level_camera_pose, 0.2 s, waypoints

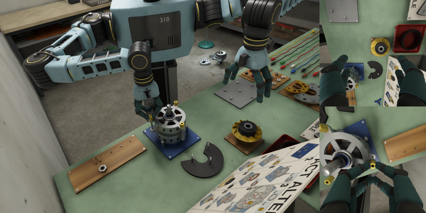R -80 491 545, 0 100 0, -97 0 -26, 5, tips 18 -11 129, 19 11 130, -19 4 128, -19 -4 128. L 233 392 524, 0 100 0, 59 0 -81, 108, tips 19 62 132, 19 -62 131, -19 -62 131, -19 63 131. Base. Camera 611, -6 65 76, 100 9 0
R480623386500600500403500474005t500500500i500500500m500500500r500500500 L558598381500600500559500419108t500500500i500500500m500500500r500500500 B500500500

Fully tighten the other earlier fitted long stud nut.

R481623386500600500400500504000t501533475i500453453m500460458r500540459 L558598381500600500558500419108m500499501
